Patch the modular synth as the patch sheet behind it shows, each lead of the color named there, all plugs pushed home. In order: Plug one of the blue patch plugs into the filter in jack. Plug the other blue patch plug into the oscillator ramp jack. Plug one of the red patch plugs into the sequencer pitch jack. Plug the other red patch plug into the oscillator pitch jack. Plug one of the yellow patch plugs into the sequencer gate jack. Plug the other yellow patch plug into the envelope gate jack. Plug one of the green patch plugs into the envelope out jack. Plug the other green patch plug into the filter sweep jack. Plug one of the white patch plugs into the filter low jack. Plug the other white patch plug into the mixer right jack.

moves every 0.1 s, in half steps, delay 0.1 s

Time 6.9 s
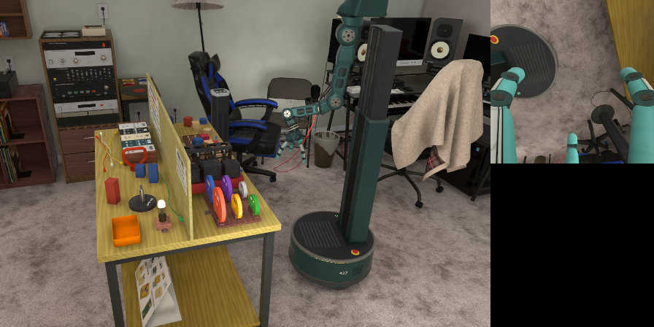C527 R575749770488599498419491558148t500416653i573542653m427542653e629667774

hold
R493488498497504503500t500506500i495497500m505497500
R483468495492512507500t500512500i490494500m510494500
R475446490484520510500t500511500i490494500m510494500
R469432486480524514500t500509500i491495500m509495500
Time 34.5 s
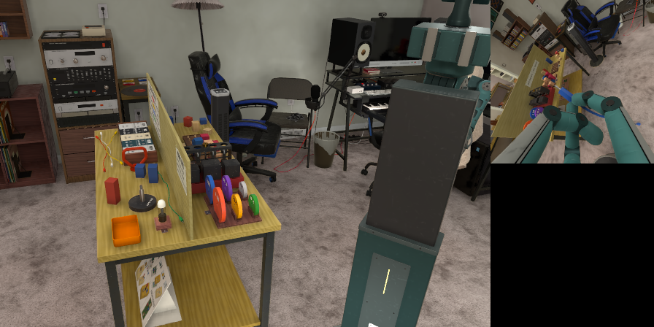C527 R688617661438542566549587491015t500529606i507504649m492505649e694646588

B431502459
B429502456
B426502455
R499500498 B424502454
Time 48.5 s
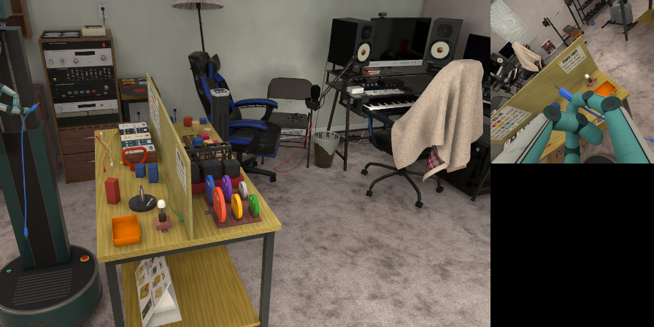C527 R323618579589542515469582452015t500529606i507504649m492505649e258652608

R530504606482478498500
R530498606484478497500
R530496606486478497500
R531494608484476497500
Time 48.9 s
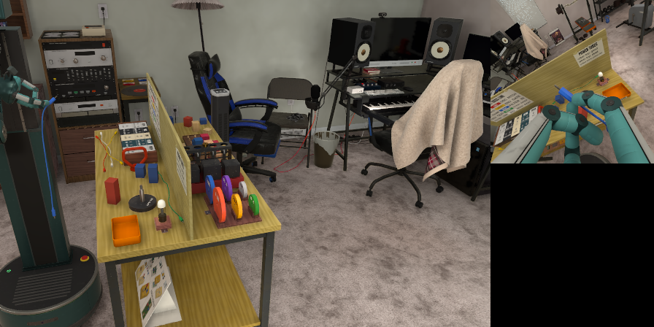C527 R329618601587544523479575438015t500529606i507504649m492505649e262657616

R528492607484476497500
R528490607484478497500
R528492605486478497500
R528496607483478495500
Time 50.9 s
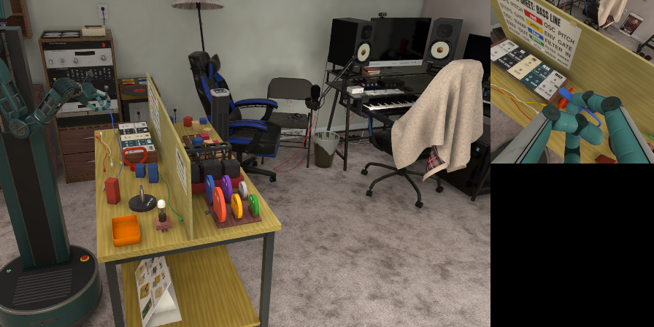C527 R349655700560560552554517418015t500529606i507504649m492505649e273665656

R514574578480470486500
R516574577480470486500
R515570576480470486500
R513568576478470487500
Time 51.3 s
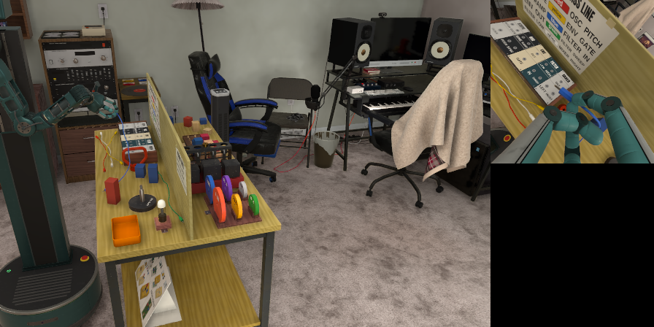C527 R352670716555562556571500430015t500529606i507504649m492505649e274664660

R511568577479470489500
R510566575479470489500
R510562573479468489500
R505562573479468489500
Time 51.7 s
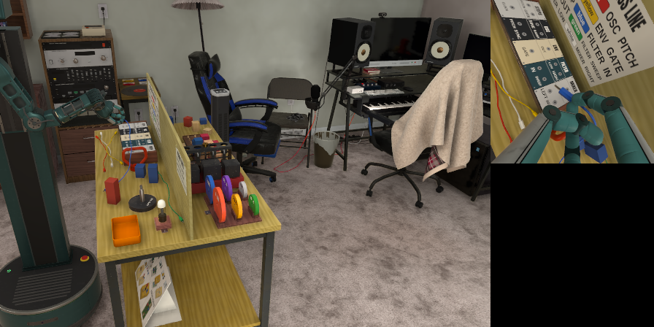C527 R354685732548566557584484448015t500529606i507504649m492505649e280662667

R503562573477470489500
R500562575477472489500
R498560575478472487500
R491564576477472485500
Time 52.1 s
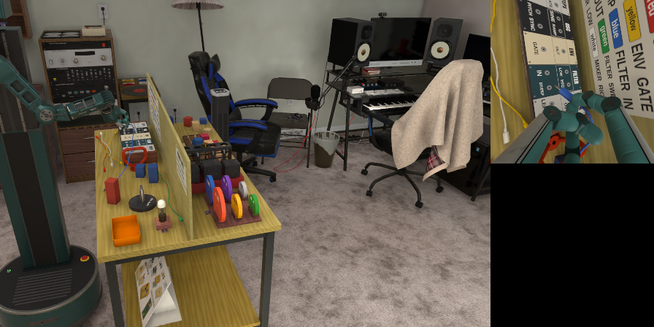C527 R354698747541572556591470471015t500529606i507504649m492505649e288657676

R487564575479474482500
R482560568482480479500
R480554556485484478500
R484542538488488479500
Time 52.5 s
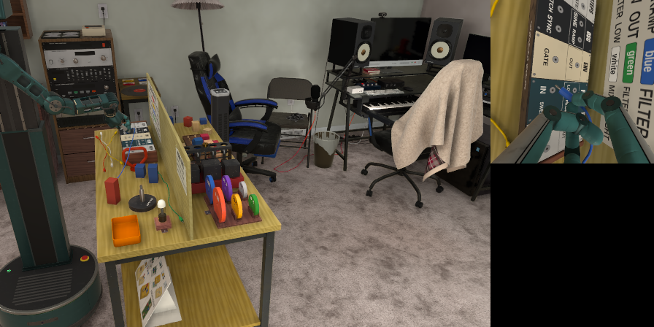C527 R351711762542574553589455492015t500529606i507504649m492505649e292650688

R488526519492492484500
R494512507497496491500
hold
hold
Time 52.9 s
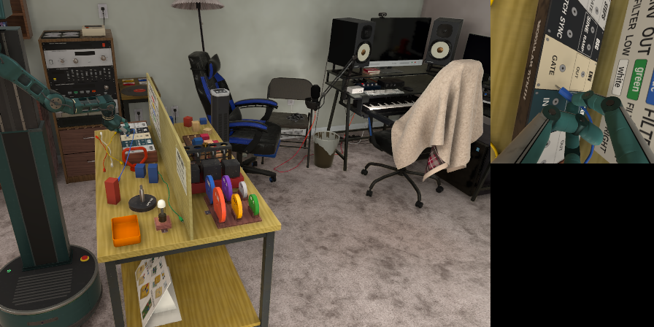C527 R350716766547572552584446498015t500529606i507504649m492505649e290649693

hold
hold
R503500490497500499500
R505498483494500500500
R505496479
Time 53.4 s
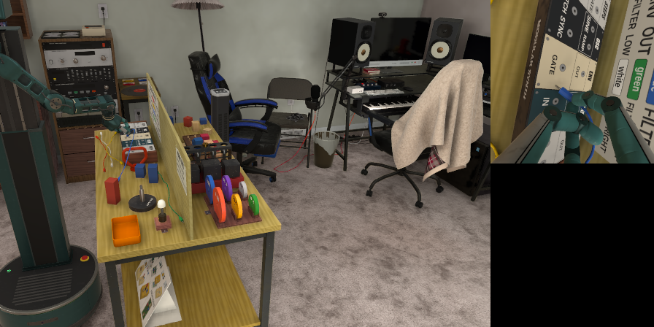C527 R350716765547572551584446499015t500529606i507504649m492505649e290649692

R506494481496500501500
R502498487
R501498496
hold
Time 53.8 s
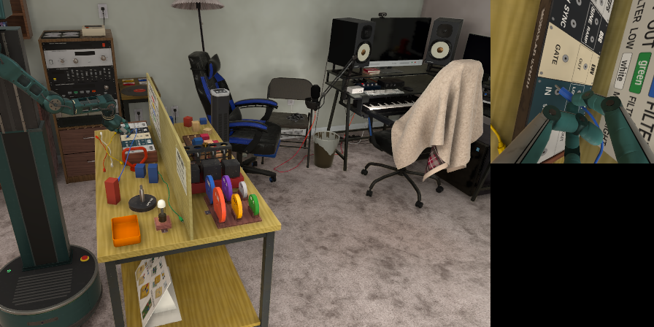C527 R351715762546574549584446500015t500529606i507504649m492505649e290650691

R500500500
R500500500499500496500
R500500500497496486500
R498500501496490476500
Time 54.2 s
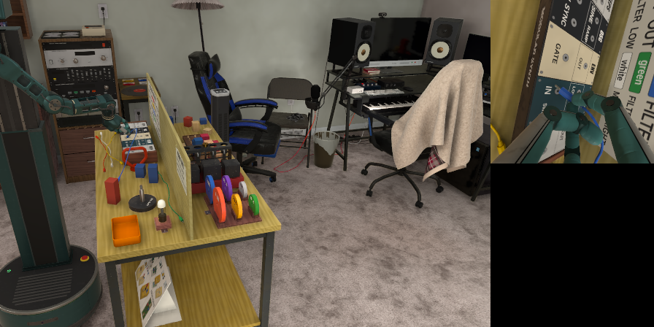C527 R351715761548573549583445501015t500529606i507504649m492505649e290650691

R496500499493488469500
R497500499494488466500
R497502499494486466500
R499502498495486468500
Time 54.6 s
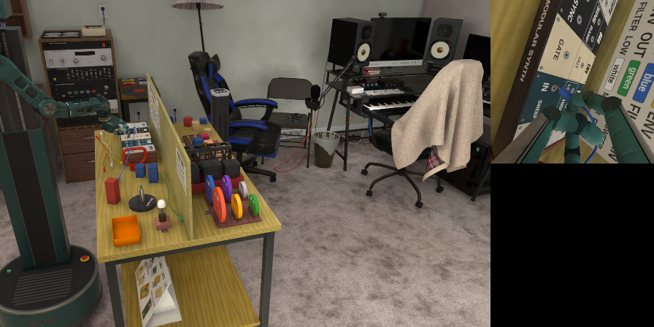C527 R351715761558564550569428510015t500529606i507504649m492505649e284654689

R498502501495488468500
R497502499495488468500
R497504499492488467500
R499504498494488466500
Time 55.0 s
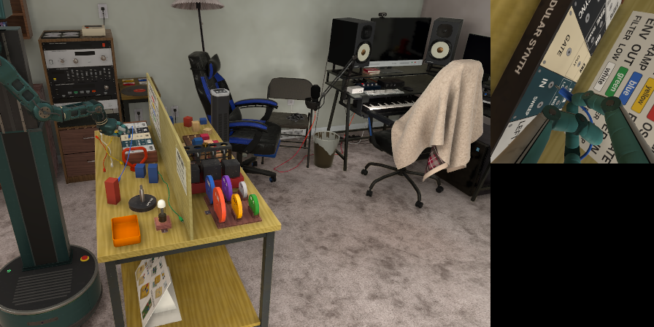C527 R351715761567551554550415519015t500529606i507504649m492505649e278658686

R499506498495488470500
R499506498495488474500
R499506498496492482500
hold
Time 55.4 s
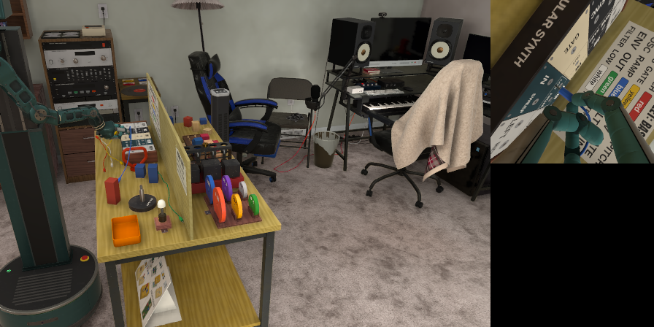C527 R351716761571539558529408526015t500529606i507504649m492505649e274660684

hold
hold
R503504501499502504500
R503510503498500507500
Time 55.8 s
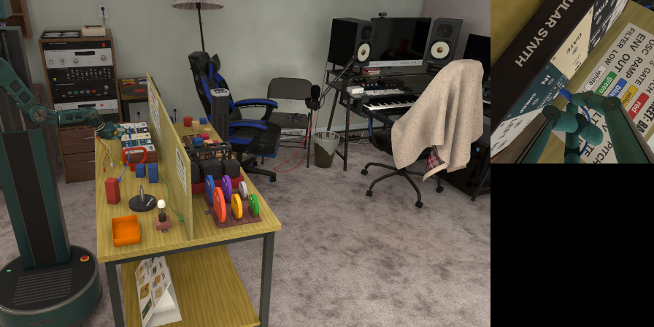C527 R351716761572538558528408526015t500529606i507504649m492505649e273660684

R503512501498500505500
R502512499
R500512500
R500512500
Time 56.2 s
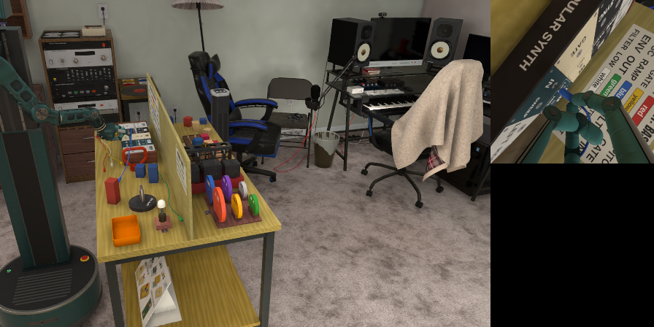C527 R351719762571541558531409527014t500529606i507504649m492505649e275659685

hold
hold
hold
hold
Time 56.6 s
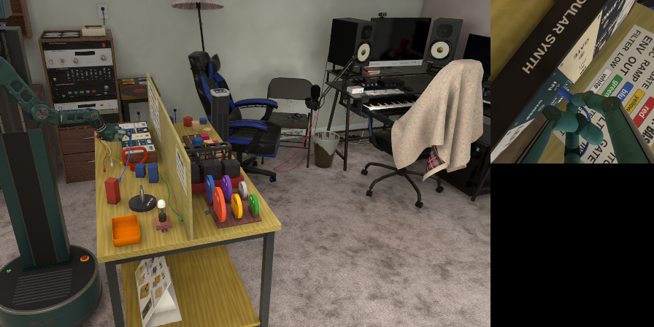C527 R351720762571541558531409527015t500529606i507504649m492505649e275659686

hold
hold
hold
hold
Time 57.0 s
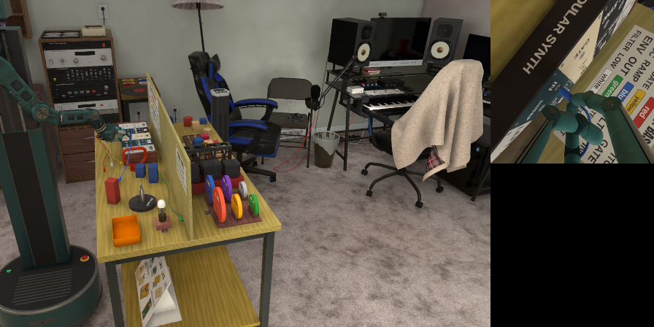C527 R351720762571541558531409527014t500529606i507504649m492505649e275659686

hold
R500506500
R500512500
R499518498
R499522498
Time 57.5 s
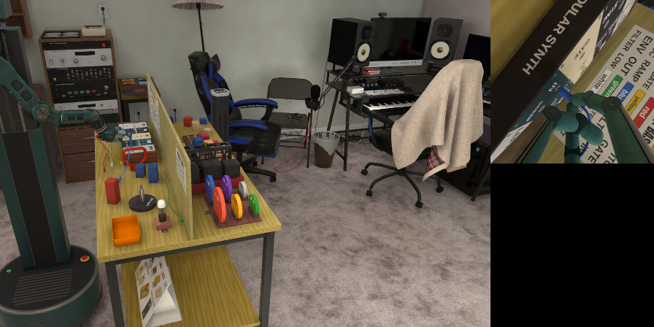C527 R351720762571541558530409527015t500529606i507504649m492505649e275659686

R499526496
R499528498t500500499
hold
R499524498t500500501
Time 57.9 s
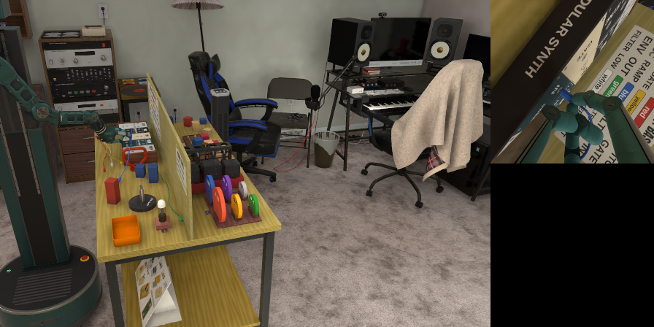C527 R351721762571539558529408526017t500529606i508505649m490506650e276658687

Rt500500501
Rt500499498
Rt500499497
R501526497
hold
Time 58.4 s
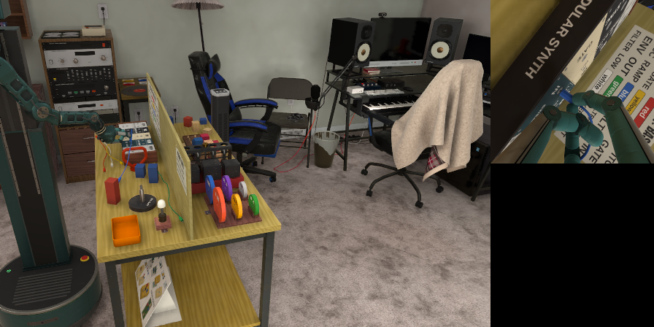C527 R351722762571539558529408526016t500529604i508505649m490506650e276658687

R502524499
R502522499
R502524499
R502526499
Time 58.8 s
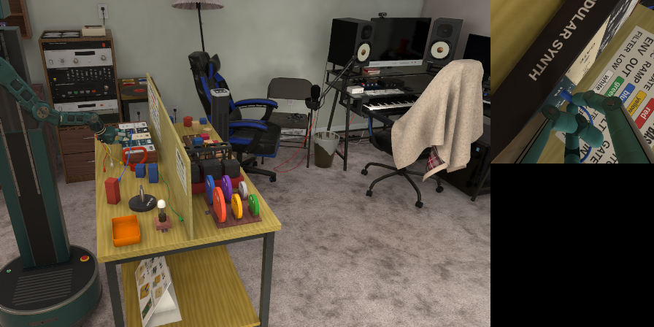C527 R351723762571539558529408526016t500528603i508505649m490506650e276658687

hold
hold
hold
R504514499
R504506499
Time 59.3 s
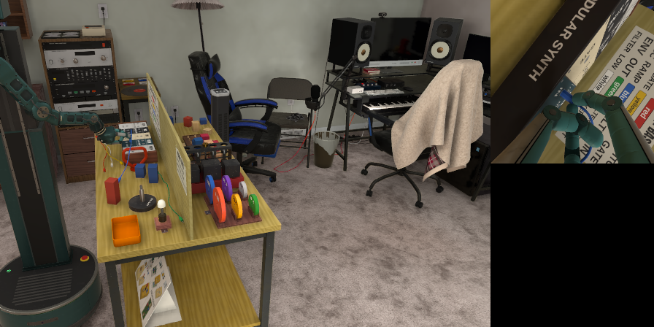C527 R351723762572539558529408526017t500528603i508505649m490506650e276658687

R504500499
R502496499
R502496499
Rt500501501
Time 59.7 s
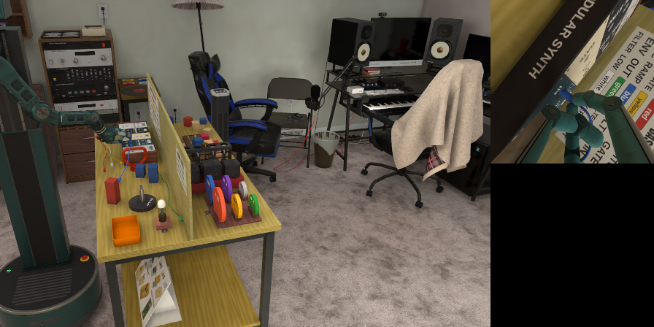C527 R351722761571541558530409527015t500528603i508505649m491505649e275659686

Rt500501502m507496496
Rt500501502
Ri506504499m494504499
Rt500499498
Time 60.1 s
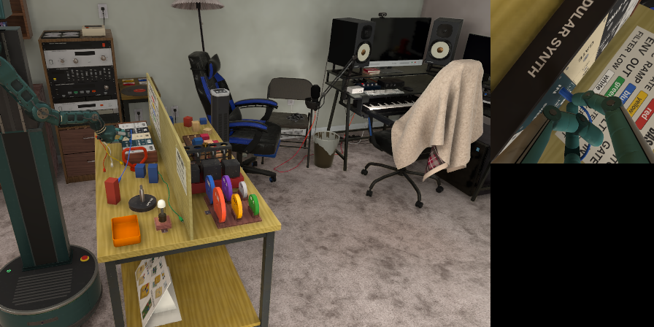C527 R351722761571541558531409527015t500529605i508504649m492505649e276659686

hold
Ri509505501m491505501
Ri507504503m493504503
Ri505503503m496502503
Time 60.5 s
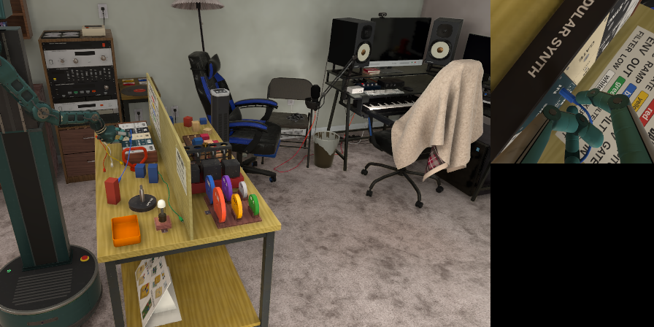C527 R351722761571541558531409527025t500529603i514508648m485509648e276659686

Rt500500501i501501503m499500503
Rt500501501i500500502
Rt500501502
Rt500501502
hold
R500500500t500500501
hold
R497498499
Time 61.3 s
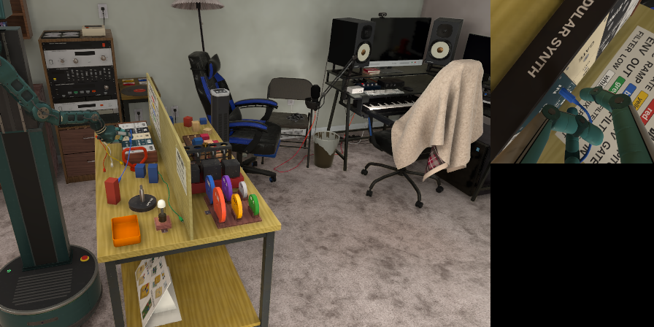C527 R351722761571541558531409527032t500530606i519511652m481511652e276659686

R488488490
R473476478
R460466468
R455462465
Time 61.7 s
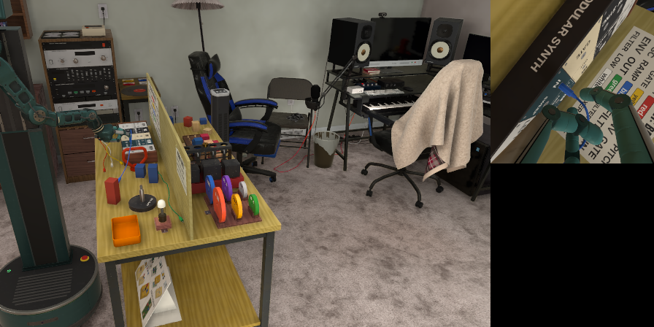C527 R348719759571541557531409528032t500529607i519511652m481511652e272661683

R458466466
R467474474
R481486483
hold
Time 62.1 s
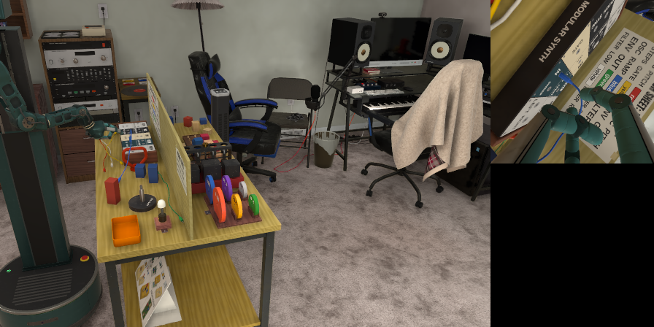C527 R340712752571541558531409528032t500530606i519511652m481511652e264665673

hold
hold
R510494475490496502500
R521488446481492505500
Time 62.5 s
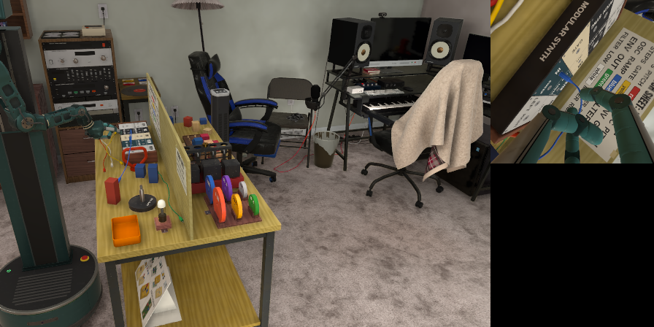C527 R340712752570542558531409528032t500530607i519511652m481511652e263665672

R530482419473490508500
R531480405469488509500
R531478397467486510500
R530480395466486512500
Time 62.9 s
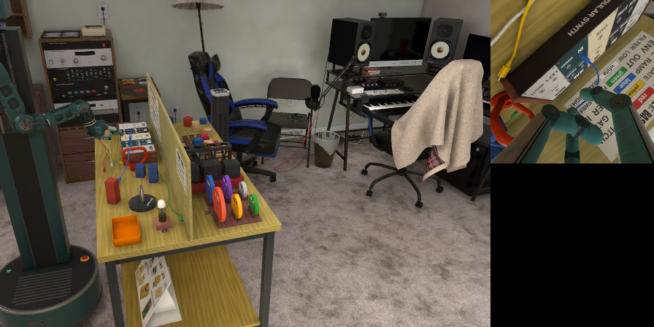C527 R345708735563556553532418548032t500529607i519511652m481511652e264666669

R532480395466486512500
R534482394466486512500
R534484396467486514500
R535488398465486515500
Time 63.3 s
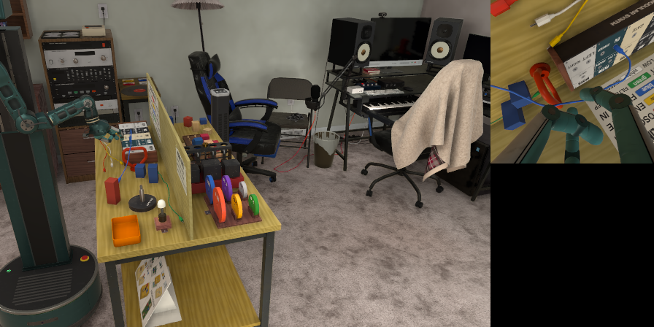C527 R351705713552573545533435568032t500530606i519511652m481511652e269665668

R536490400466486517500
R536492400466486517500
R536492400466488517500
R535492402466488517500
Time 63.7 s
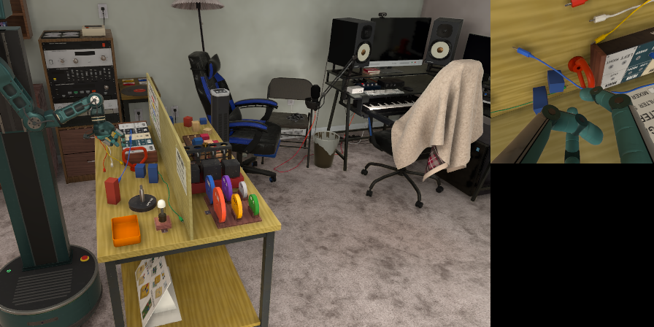C527 R358704691539587531531456585032t500529607i519511652m481511652e279662667

R535492402466490519500
R533494405466490519500
R531492405466490519500
R529490404466490519500
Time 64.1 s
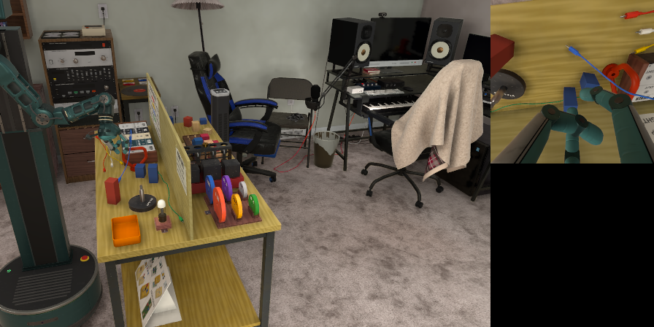C527 R365702671525596512528481594032t500530607i519511652m481511652e291657666

R526488403466490519500
R523486404468490518500
R521484405468488518500
R519482406468488518500
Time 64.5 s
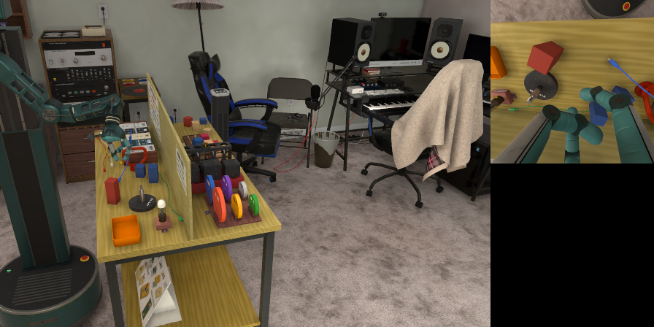C527 R370700650511599491521506597032t500529607i519511652m481511652e301651664

R516484411470490517500
R515484420472492517500
R512488434478494515500
R509490450483496513500
